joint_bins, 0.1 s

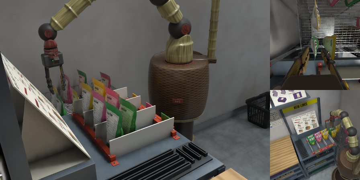R joints 59 35 24 66 0 54 79, 398 -603 109, 0 1 -100, -67 74 1, 46. Torso joints 259. Base. Camera 1493 -22 600, -90 -15 -40, -15 99 -3

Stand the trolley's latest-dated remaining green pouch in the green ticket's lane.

128 131 129 127 128 125 128 88 128 128 128 128
